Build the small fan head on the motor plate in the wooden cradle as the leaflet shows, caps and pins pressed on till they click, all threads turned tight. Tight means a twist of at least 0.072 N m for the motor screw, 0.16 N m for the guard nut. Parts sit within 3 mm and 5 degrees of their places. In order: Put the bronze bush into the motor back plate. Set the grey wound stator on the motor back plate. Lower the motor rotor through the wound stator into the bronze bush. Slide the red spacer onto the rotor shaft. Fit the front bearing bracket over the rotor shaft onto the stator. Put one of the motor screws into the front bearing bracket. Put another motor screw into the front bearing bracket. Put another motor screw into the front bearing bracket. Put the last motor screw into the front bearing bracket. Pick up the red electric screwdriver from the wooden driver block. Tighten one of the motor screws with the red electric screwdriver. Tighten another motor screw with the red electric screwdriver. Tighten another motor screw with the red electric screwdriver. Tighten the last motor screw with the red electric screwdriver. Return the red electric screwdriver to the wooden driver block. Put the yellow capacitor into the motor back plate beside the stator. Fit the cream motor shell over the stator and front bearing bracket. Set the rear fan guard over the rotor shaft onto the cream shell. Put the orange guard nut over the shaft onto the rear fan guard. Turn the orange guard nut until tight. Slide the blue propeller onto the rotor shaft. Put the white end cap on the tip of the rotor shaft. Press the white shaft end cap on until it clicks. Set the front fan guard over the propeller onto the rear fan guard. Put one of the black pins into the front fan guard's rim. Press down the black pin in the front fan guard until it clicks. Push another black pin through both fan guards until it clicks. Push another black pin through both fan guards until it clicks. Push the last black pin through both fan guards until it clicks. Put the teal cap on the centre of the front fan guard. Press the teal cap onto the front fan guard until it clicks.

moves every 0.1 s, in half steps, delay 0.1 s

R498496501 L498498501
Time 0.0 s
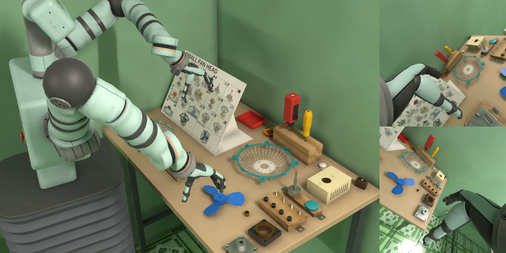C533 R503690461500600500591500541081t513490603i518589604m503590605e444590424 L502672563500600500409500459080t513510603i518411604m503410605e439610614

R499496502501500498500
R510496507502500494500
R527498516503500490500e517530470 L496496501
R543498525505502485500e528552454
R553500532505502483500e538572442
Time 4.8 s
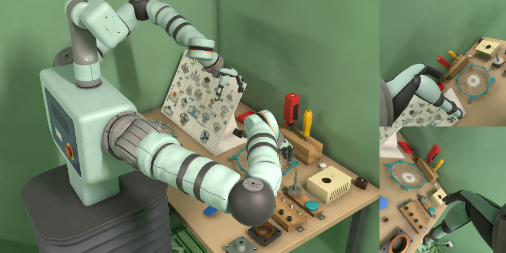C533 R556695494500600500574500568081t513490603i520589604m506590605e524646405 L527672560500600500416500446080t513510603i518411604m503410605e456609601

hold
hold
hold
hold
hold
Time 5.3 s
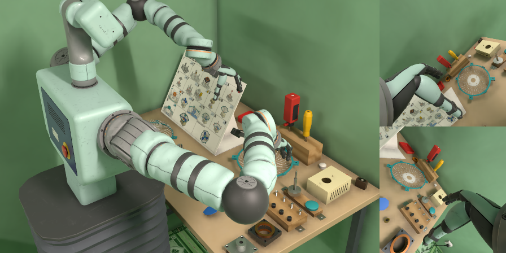C533 R556695494499600500574500567081t513490603i520589604m506590605e524647405 L527672559499600500416500446080t513510603i518411604m503410605e457610600

hold
hold
R491514503500498500500t500503501i500493501m500496500
R485536510500496500500t500509501i500488501m500491500
R477560516500494500500t500511501i500486501m500488500
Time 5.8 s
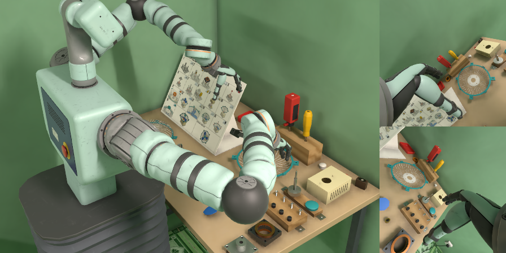C533 R554697494500600500573500568081t513491604i520585605m505588605e524650405 L526672560500600500416500446080t513510603i518411604m503410605e456610600

R467580521500490500500t500512500i500488500m500488500
R459590525501488498500t500511500i500489500m500488500
R457592525501490498500t500511500i500489500m500488500
R459594525500490500500t500513500i500489500m500488500
R459594525500488500500t500512500i500495500m500488500
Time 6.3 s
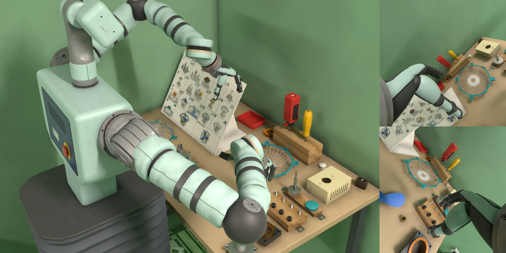C533 R545721500500600500567500575046t513509605i520566606m505569605e522671410 L526672560500600500416500446080t513510603i518411604m503410605e456610600

R464588523501490498500t500509500i500495500m500495500
R472580517501492498500t500503500m500495500
R480564511500494500500i500499500m500499500
R488546505t500506499i500496499m500495499
R495522503t500502500i500499500m500499500
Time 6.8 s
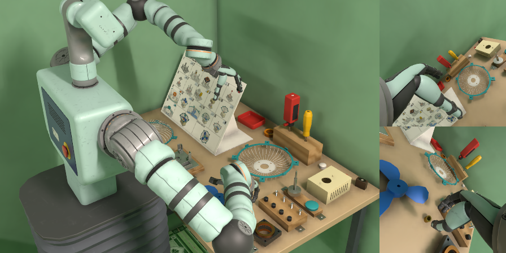C533 R538744505500600500560500580029t513518605i520560606m505559605e517686414 L526672559500600500416500446080t513510603i518411604m503410605e456610600

R498504501t500505499i500497499m500497499
Rt500499500i500501500m500501500
hold
R498496499
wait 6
R498510499
R498522499
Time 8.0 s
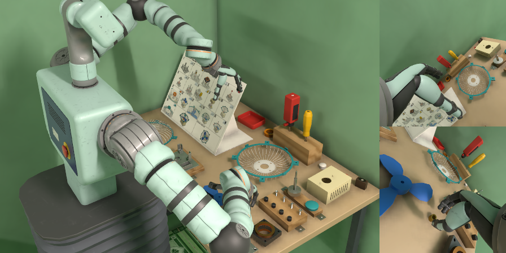C533 R538746505500600500561500580025t513520604i520558605m505558605e516687414 L526672559500600500416500446080t513510603i518411604m503410605e456610600

R498522501
R498516501
R498508499
hold
hold
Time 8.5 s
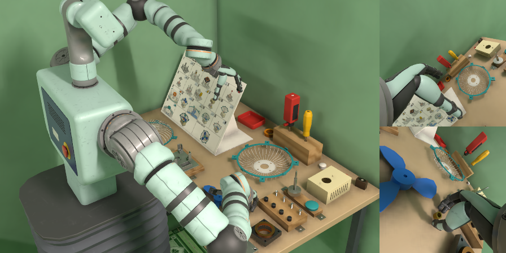C533 R538751505500600500561500580025t513520604i520559605m505558605e515689415 L526672559500600500416500446080t513510603i518411604m503410605e456610600

R498496501t500502500i500498500m500498500
Rt500504500i500496500m500496500
Rt500504500m500496500
Rt500504500i500496500m500496500
Rt500503500i500496500m500496500
Rt500503500i500496500m500496500
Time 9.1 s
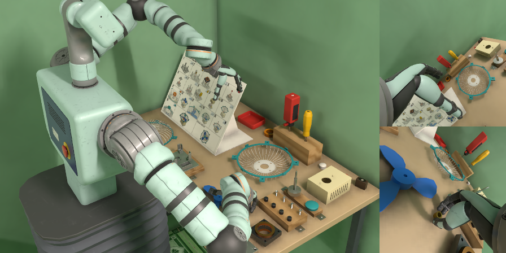C533 R538751505500600500561500580016t513525604i520554605m505554605e515689415 L526672559500600500416500446080t513510603i518411604m503410605e456610600

Rt500503500i500496500m500497500
Ri500499500m500499500
Rt500505499i500498499m500499499
hold
Ri500497499m500497499
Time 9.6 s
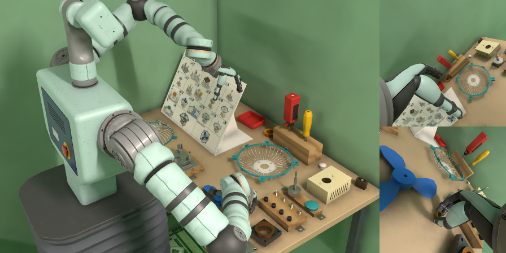C533 R538751505500600500561500580011t513528604i520551605m505551605e515689415 L526672559500600500416500446080t513510603i518411604m503410605e456610600

hold
hold
R498476501t501505499
R495456503
R488450511
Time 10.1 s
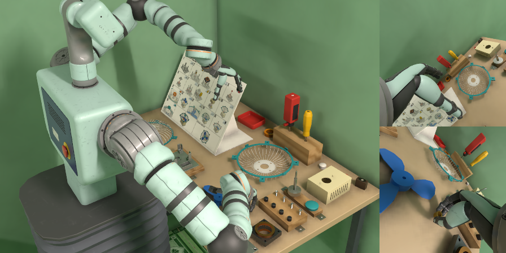C533 R538748505500600500561500580010t513528604i520551605m506550605e516688415 L526672559500600500416500446080t513510603i518411604m503410605e456610600

R478454525501496498500
R461466547500488500500
R445478567498478499500
R432482582498474499500
R425482591500474500500
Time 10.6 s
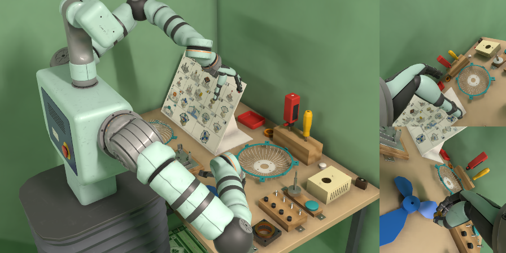C533 R528739517501600500551500586010t513528604i520551605m506550605e519689421 L526672559500600500416500446080t513510603i518411604m503410605e456610600

R423482592502474501500
R423482592502474501500e511524597
R423482592500474500500
R423482592499474502500
R423482592499474502500
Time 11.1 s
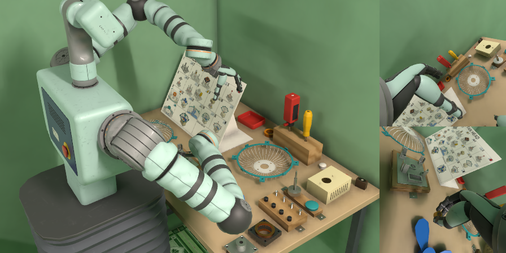C533 R506735546500600499526500597010t513528604i520551605m506550605e521699453 L526672560500600500416500446080t513510603i518411604m503410605e457610600

R423482592500474500500
R423482592502474501500
R426486587502474501500
R437494573502478501500
R450506558502482501500
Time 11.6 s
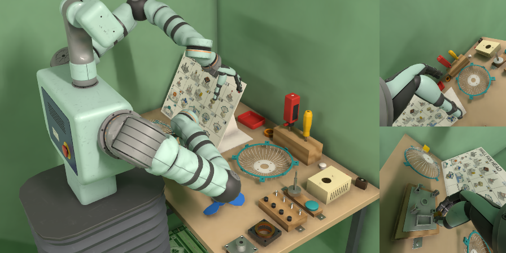C533 R486732570500600499502501600010t513528604i520551605m506550605e516698480 L526672560500600500416500446080t513510603i518411604m503410605e456610600

R465528542502488501500
R478544527502492501500
R488544511
R498534501
R501516498
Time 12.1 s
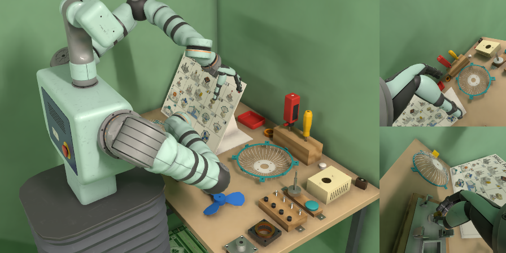C533 R480741577500600499495501600010t513528604i520551605m506550605e511699486 L526672560500600500416500446080t513510603i518411604m503410605e456610600

hold
R501498498
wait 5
R499498498
R501498496
Rm500499500
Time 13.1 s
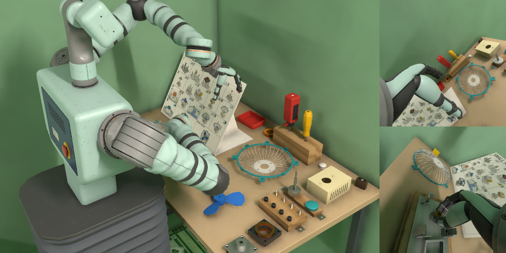C533 R481743576500600500495500600010t513528604i520551605m506550605e511700485 L526672560500600500416500446080t513510603i518411604m503410605e456610600

hold
hold
R499500498
R499502496499500502500
hold
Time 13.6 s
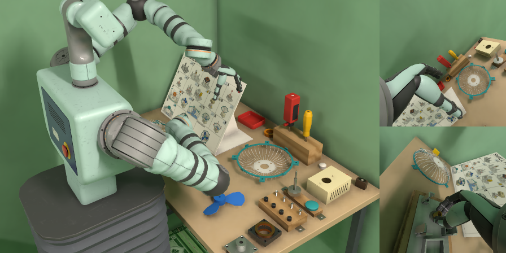C533 R481743576500600500495500600010t513528604i520551605m506550605e511700485 L526672560500600500416500446080t513510603i518411604m503410605e456610600

hold
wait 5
R498496501501500498500
R496496501501500496500
R496498499501500496500
hold
